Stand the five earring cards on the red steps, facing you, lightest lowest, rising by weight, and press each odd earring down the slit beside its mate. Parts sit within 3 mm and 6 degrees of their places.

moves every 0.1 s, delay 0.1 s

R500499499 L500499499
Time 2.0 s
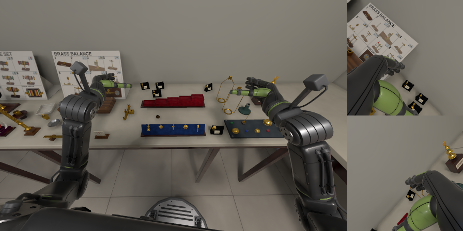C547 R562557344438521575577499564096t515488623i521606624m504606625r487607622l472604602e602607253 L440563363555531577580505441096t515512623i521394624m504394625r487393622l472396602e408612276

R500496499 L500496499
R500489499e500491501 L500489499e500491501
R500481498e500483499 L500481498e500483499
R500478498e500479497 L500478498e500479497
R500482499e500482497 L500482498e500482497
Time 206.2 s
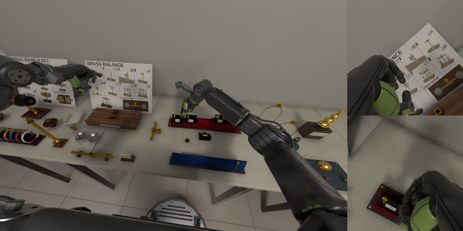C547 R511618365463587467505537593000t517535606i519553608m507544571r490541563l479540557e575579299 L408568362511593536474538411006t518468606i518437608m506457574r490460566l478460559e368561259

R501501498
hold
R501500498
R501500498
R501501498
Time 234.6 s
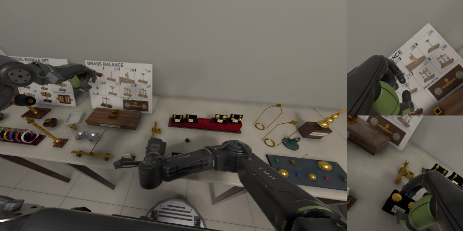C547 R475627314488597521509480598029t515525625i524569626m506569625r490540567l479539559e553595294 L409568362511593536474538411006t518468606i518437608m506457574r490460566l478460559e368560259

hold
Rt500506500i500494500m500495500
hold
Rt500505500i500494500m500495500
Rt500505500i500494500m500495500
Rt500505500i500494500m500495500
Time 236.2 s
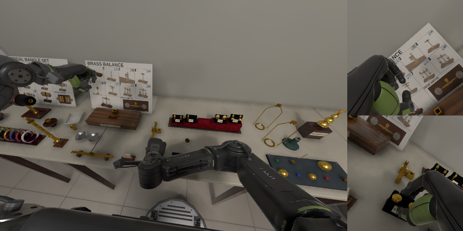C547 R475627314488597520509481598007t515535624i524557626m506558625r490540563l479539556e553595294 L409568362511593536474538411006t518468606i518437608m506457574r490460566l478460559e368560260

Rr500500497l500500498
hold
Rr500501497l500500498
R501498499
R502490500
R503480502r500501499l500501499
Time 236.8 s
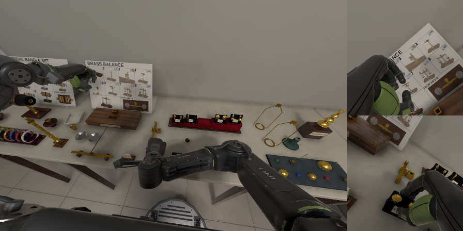C547 R475626314488597520509481598007t515535624i524556626m506558625r490541558l479540552e553595294 L409568362511593536474538411006t518468606i518437608m506457574r490460566l478460559e368560259

R506473504
R510472506
R519474511r499501499l500501499e514486508
R528477515e525484508
R536480519
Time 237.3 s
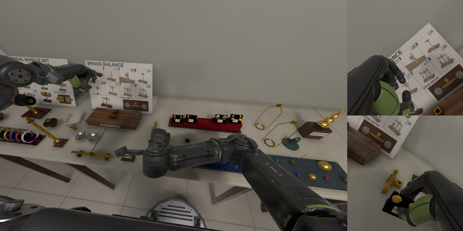C547 R481613318488597521509480598007t515535624i524556626m506558625r490542556l478542551e556590297 L409568362511593536474538411006t518468606i518437608m506457574r490460566l478460559e368560259

R540481521
R542483522
R542485522
R543488522499501499500
R545491522e542487488
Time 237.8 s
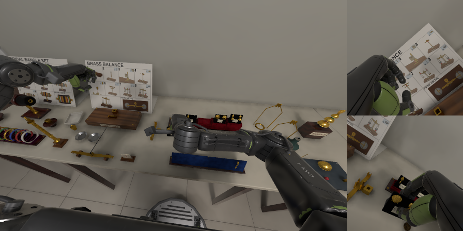C547 R502604330488597521509480598007t515535624i524556626m506558625r490542556l478542551e577584296 L408568362511593536474538411006t518468606i518437608m506457574r490460566l478460559e368560259

R545495522499501500500e542488484
R545498522499501501500e539490481
R546500522498501500500
R545500521498501500500
R541500521
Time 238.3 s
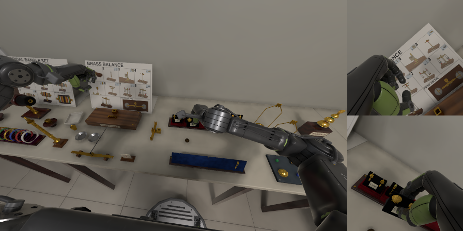C547 R526603342488598518510483598007t515535624i524556626m506558625r490542556l478542551e598578287 L408568362511593536474538411006t518468606i518437608m506457574r490460566l478460559e367560259

R536502521499501500500
R527504522
R518506522
R510507522
R507509521
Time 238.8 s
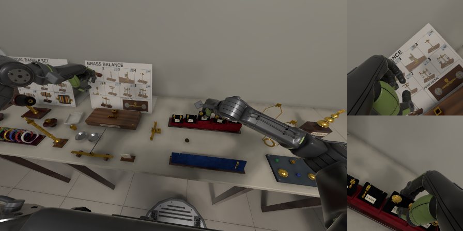C547 R540605354488598516511485598007t515535624i524556626m506558625r490542556l478542551e607576281 L408568362511593536474538411006t518468606i518437608m506457574r490460566l478460559e367560259

R504511513e496501503
R502511505t503513496m500495497r500501500
R502506501
R501502499
hold
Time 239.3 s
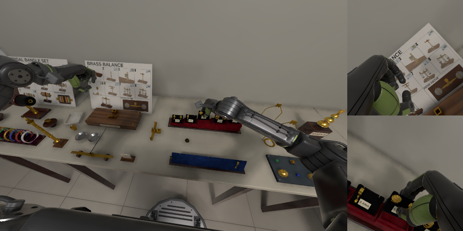C547 R542610359488598517511485598007t515535625i524556626m506557625r490543556l478542551e606577281 L408568362511593536474538411006t518468606i518437608m506457574r490460566l478460559e367560259

hold
R503501498499501501500
R506502497498503501500
R507503496498504501500
R506504496499504502500
R504506497
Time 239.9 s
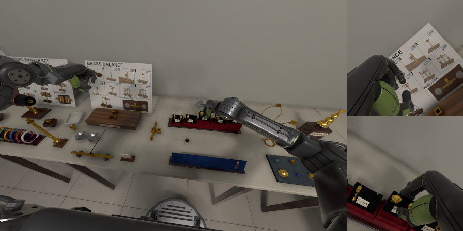C547 R543611358487598515515487598007t515535625i524556626m506557624r490543556l478542551e606578281 L408568362511593536474538411006t518468606i518437608m506457574r490460566l478460559e367560259

R502507498
hold
R501501499
hold
hold
R502500499499501500500
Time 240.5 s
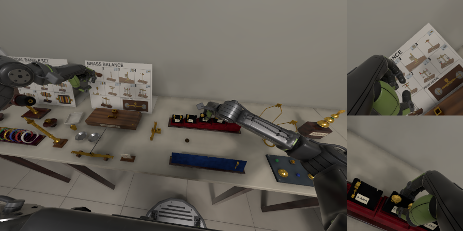C547 R544614358486598515517487598007t515535625i524556626m506557624r490543556l478542551e607579279 L408568362511593536474538411006t518468606i518437608m506457574r490460566l478460559e367560259

R502502499499501499500
R501503499
R501504499
hold
hold
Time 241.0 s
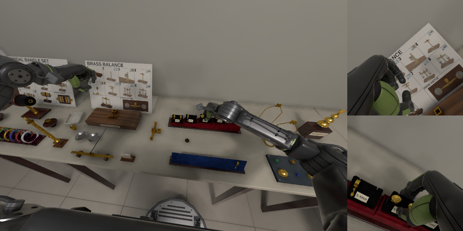C547 R544616358487598514518488598007t515535625i524556626m506557624r490543556l478542551e606580280 L408568362511593536474538411006t518468606i518437608m506457574r490460566l478460559e367560259

hold
hold
R501501499
hold
R501502499
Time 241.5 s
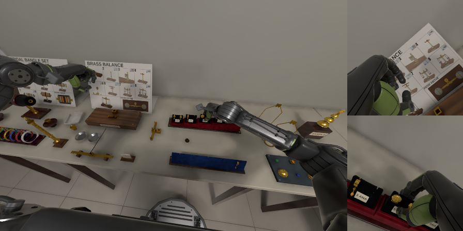C547 R544616358487598514518488598007t515535624i524556626m506557625r490543556l478542551e606580280 L408568362511593536474538411006t518468606i518437608m506457574r490460566l478460559e367560259

R501499499
hold
hold
hold
hold
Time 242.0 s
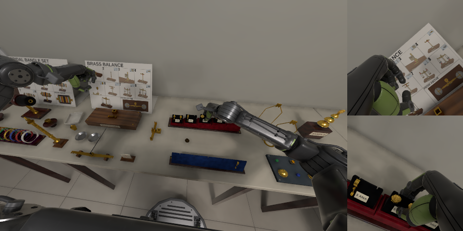C547 R544616358487598514518488598007t515535624i524556626m506557624r490543556l478542551e606580280 L408568362511593536474538411006t518468606i518437608m506457574r490460566l478460559e367560259

hold
Rt501508498i499496499m500497499
Rt500501500i500499500m500499500
Rt500498500i500502500m500502500
Rt500497500i500504500m500504500
Rt500493500i500511500m500508500r500499501l500499501
Rt500491499i500512499m500509500r500498504
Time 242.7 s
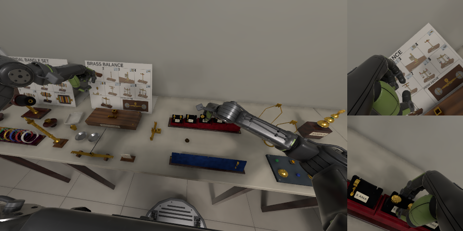C547 R544616358487598514518488598016t515531625i524561626m506562625r490542556l478542551e606580280 L408568362511593536474538411006t518468606i518437608m506457574r490460566l478460559e367560259

Rt500494499i499508499l501498505
Rt500497500r500499507l501499503
Rl501498504
Rr500500504l500499504
Rm500500501r500500502
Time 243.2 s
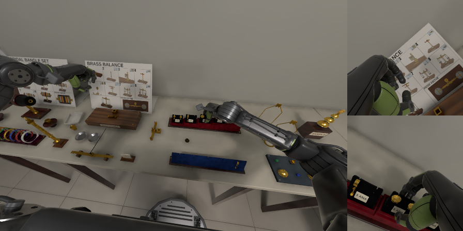C547 R544616358487598514518488598030t515524625i523569625m506568625r490540564l479539556e606580280 L408568362511593536474538411006t518468606i518437608m506457574r490460566l478460559e367560259

Rl500500503
Rr500500501
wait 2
R501491500
R501482501
R501476502
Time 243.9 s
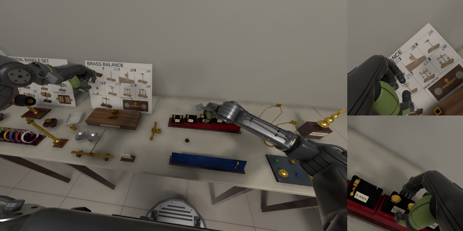C547 R545615358487598514518488598030t515524625i523569625m506568626r490540566l478539560e606579280 L408568362511593536474538411006t518468606i518437608m506457574r490460566l478460559e367560259

R501474502
R501470501
R501470500
R501474499
R501481499
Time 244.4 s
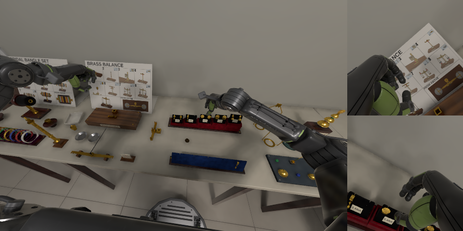C547 R545601359487598514518488598030t515524625i523569625m506568626r490540566l478539560e606574283 L408568362511593536474538411006t518468606i518437608m506457574r490460566l478460559e367560259

R501491499
R501496499
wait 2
Rt500499500i500501501m500500499
Rt500492501i499511502m499492494
Rt500479502i496524502m499481478
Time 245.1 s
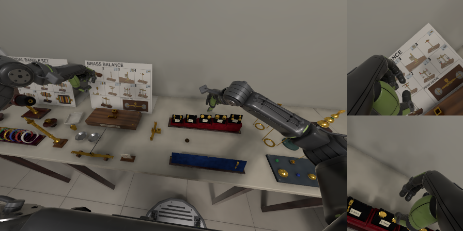C547 R545596359487598514517488598030t515524625i523570625m506568625r490540566l478539560e606572284 L408568362511593536474538411006t518468606i518437608m506457574r490460566l478460559e367560259

Rt500470499i494528499m500477461
Rt500473497i494524496m500486460
Rm501496474
Ri497506498m501498491
Rm500500496
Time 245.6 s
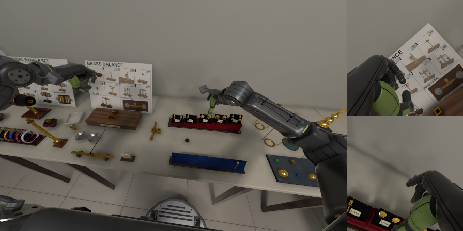C547 R545596359487598514518488598069t515490624i517604624m506544578r490540566l478539560e606572284 L408568362511593536474538411006t518468606i518437608m506457574r490460566l478460559e367560259

Ri499500500m500500498
hold
R502500496501498500500t500511501i500488502
R503501491501495499500
R505502485502491497500t500512500i500488500
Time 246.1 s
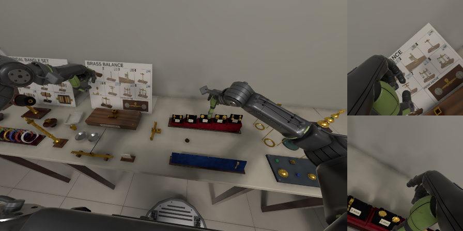C547 R545597358487598514514487598057t515497624i515596626m506544574r490540566l478539560e607572282 L408568362511593536474538411006t518468606i518437608m506457574r490460566l478460559e367560259

R507503480502486496500t500509495i500489491e518495482
R509504476503484495500t500511489i500488486
R509504475503483495500t501512483i501489484
R509506474503482495500t501510487i501490491
R509505475503482495500t501513493i501490496
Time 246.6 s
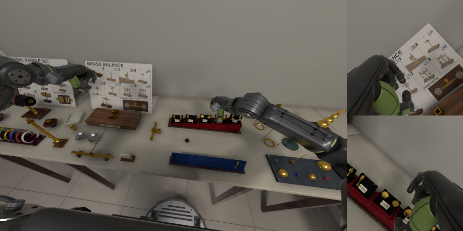C547 R548599348492598517488482598032t516514611i516578610m506544574r490540566l478539560e615570273 L408568362511593536474538411006t518468606i518437608m506457574r490460566l478460559e367560259

R509505474503482495500t501511498i501491499
R509504474502482495500t501511499
R509505474502483495500i501495500
R509505475503483495500t500498500i500499500
R509505474503482495500t500496499i501495499m500500498r500500499l501501499
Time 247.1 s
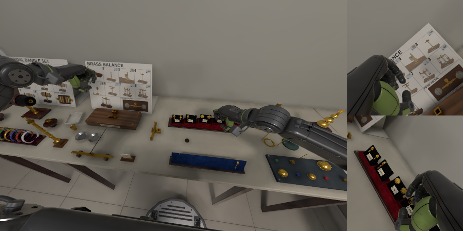C547 R553602335496598520455480587012t517529606i517567608m506544574r490540566l478539560e625567258 L408568362511593536474538411006t518468606i518437608m506457574r490460566l478460559e367561259

R509505474503482495500t501500500i500497500m501500500r500499500l501500500
R509505475503482495500t500503500i500498500m500500501r500500501
R509505475502483494500t500504500m500500501r500500501
R509505474502483494500t499501499i500498499r500501500
R509505474503482495500t500502499i501496499m500500498r500500498l500501498
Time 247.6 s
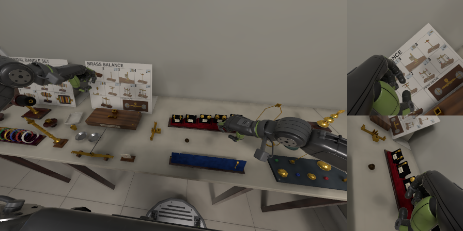C547 R557605322499597524428482567010t517529606i518564608m506543574r490540566l479539560e630561244 L408568362511593536474538411006t518468606i518437608m506457574r490460566l478460559e367561260

R509505474503482495500t500499500i500499500m499500500r500500499l500501500
R510505474503482494500t501501501i500502501m500500501r500500501
R510505475503482494500t500500501m500500501r500500501l500500501
R509506476503482495500
R508506477503482495500
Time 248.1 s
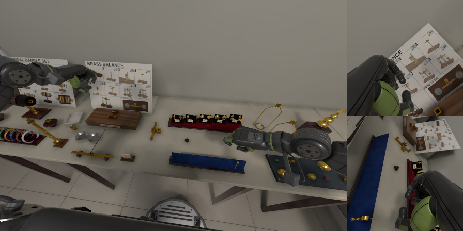C547 R562608309500595530409488539009t518530607i518564608m506543574r490540566l479539560e632555232 L408568362511593536474538411006t518468606i518437608m506457574r490460566l478460559e367561260

R507506479503482495500
R506508482503484495500
R506510484502488496500
R505512486501492497500
R504515489
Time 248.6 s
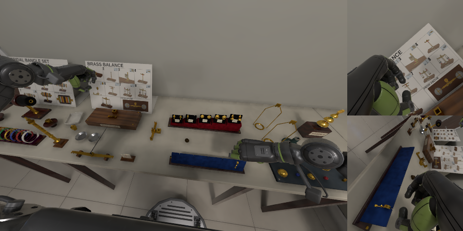C547 R565613298498594534401494511009t517529607i518564608m506543574r490540566l479539560e632551224 L408568362511593536474538411006t518468606i518437608m506457574r490460566l478460559e367561260

R503513494
hold
R500501499
hold
hold
hold
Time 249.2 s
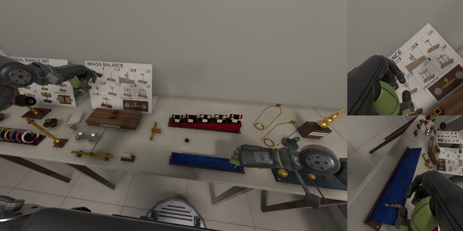C547 R565617297499594534401495510009t517529607i518564608m506543574r490540566l479539560e632551223 L408568362511593536474538411006t518468606i518437608m506457574r490460566l478460559e367561260

hold
R500499500
hold
R500500500
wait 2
R499506496500501500500
R499512494500502500500
R500512498
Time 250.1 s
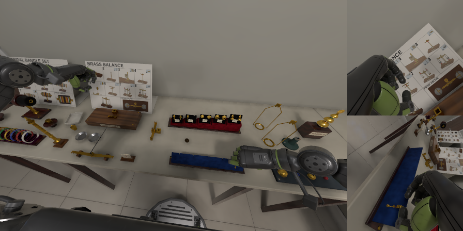C547 R565619296499594534401495511009t517529607i518564608m506543574r490540566l479539560e632551224 L408568362511593536474538411006t518468606i518437608m506457574r490460566l478460559e367561260

R501509503
hold
R500501501
hold
hold
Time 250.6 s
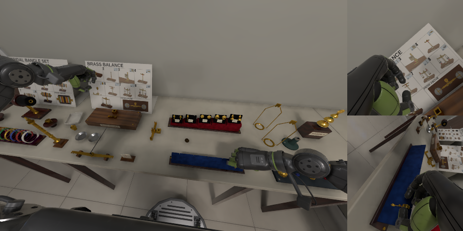C547 R565622297499594534401495512009t517529607i518564608m506543574r490540566l479539560e632552225 L408568362511593536474538411006t518468606i518437608m506457574r490460566l478460559e367561260

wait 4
R501499500
hold
R500500500
R500500500
R500500500
R501500501
hold
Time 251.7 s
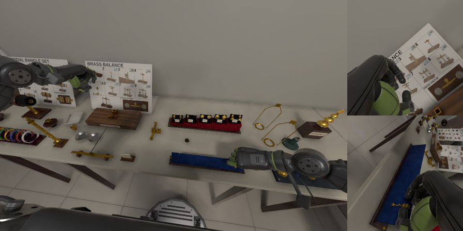C547 R565622298499594534401495512009t517529607i518564608m506543574r490540566l479539560e632553226 L408568362511593536474538411006t518468606i518437608m506457574r490460566l478460559e367561260

hold
R500499500
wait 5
Rt500501500
hold
hold
R500499499
R500499498
hold
hold
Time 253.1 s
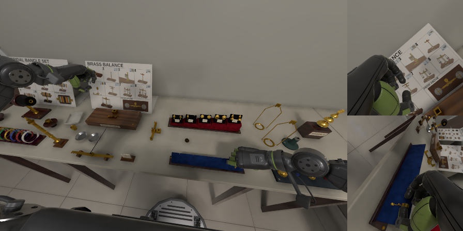C547 R565622298499594534401495512009t518530607i518564608m506543574r490540566l479539560e632553226 L408568362511593536474538411006t518468606i518437608m506457574r490460566l478460559e367561260

hold
Rt500504500i500495500
hold
Rt500504500i501495500
Ri501495500
Ri501495500
Rt500497500i500495500
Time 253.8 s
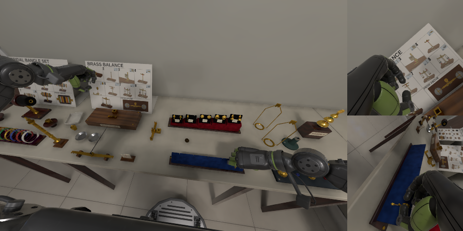C547 R565622298499594534401495512001t518535607i519558608m506543574r490540566l479539560e632553226 L408568362511593536474538411006t518468606i518437608m506457574r490460566l478460559e367561260

Ri500495500
Rt500501499i500498499r500500499l500500499
Rt500504500i501497499r500499500l500499500
Rt500505500r500500501
Rt500502500i499500500r500500501
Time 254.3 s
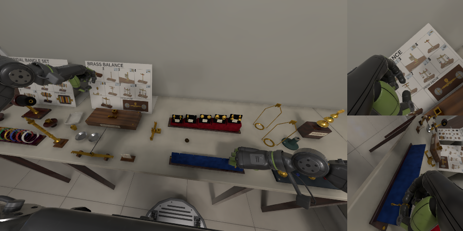C547 R565622298499594534401495512000t518535606i519553608m506543574r490540566l478539559e632553226 L408568362511593536474538411006t518468606i518437608m506457574r490460566l478460559e367561260

Rt500502498i500498498m500500499r500501499l500501499
Rt500503498i500497498m500500497r500500497l501501498
Ri501496498l501500497
Rm500500497r500500497l501500497
Rm500500497r500500497
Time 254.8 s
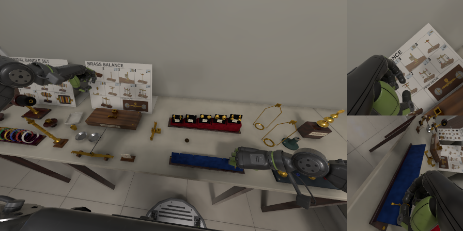C547 R565622298499594534401495512000t517535606i519553608m506543572r490540564l479539558e632553226 L408568362511593536474538411006t518468606i518437608m506457574r490460566l478460559e367561260

Rm500500497r500500497l500501498
hold
Rm500501498r500501498l500501498
R501498500
R501494501
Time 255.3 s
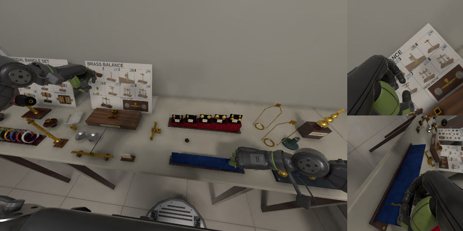C547 R565622298499594534401495512000t517535607i519553608m506544567r490541560l479540554e632553226 L408568362511593536474538411006t518468606i518437608m506457574r490460566l478460559e367561260

R501491503
R501491503
R501490502
R500488500
R500490499
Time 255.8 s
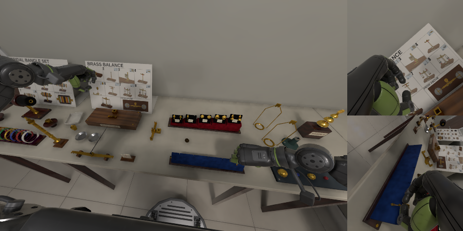C547 R566618299499594534401495512000t517535607i519552608m506544567r490541560l479541554e632552225 L408568362511593536474538411006t518468606i518437608m506457574r490460566l478460559e367561260

hold
hold
hold
R500491500
R500481501
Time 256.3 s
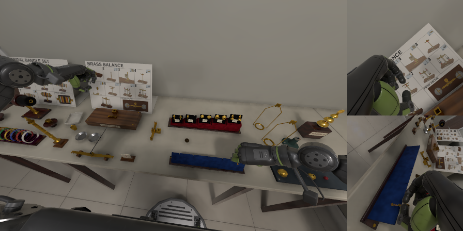C547 R566616299499594534401495512000t517535607i519552608m506544567r490541560l479541554e632551225 L408568362511593536474538411006t518468606i518437608m506457574r490460566l478460559e367561260

R497475506
R492476513
R484484524500501499500
R477492535500502499500
R474497540
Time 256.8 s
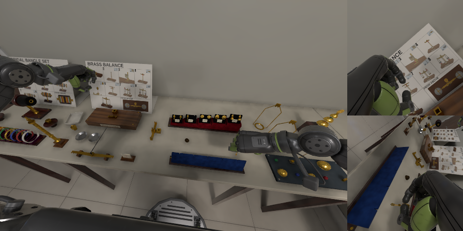C547 R561606307500594534401496512000t517535607i519552608m506544567r490541560l479541554e632554231 L408568362511593536474538411006t518468606i518437608m506457574r490460566l478460559e367561260

R474499541501502499500
R474499540501502499500
R475499538501502499500e482513547
R475499537
R475499538501502499500
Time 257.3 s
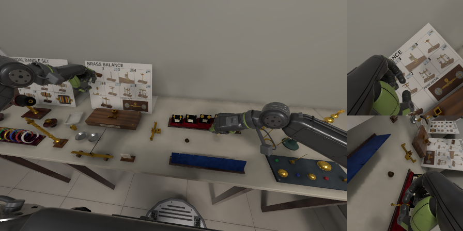C547 R548606328503594534401497516000t517535607i519552608m506544567r490541560l479541554e625565258 L408568362511593536474537411006t518468606i518437608m506457574r490460566l478460559e367561259

R475499538
R475499539500502499500
R475500539
R476501537501502500500
R480506531
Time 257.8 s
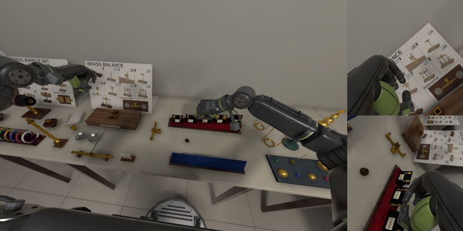C547 R534606350504594533402498519000t517535607i519552608m506544567r490541560l479541554e611569279 L408568362511593536474537411006t518468606i518437608m506457574r490460566l478460559e367560259

R485511524501501499500
R492514514
R497513505
R500508501e499502500
Re500499500
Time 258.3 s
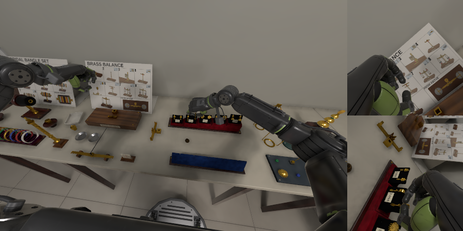C547 R528612359506594533402499520000t517535607i519552608m506544567r490541560l479541554e601572288 L408568362511593536474538411006t518468606i518437608m506457574r490460566l478460559e368560259

R501499499
hold
R501500499501500501500
R501501499501501502500
R501503499501502503500
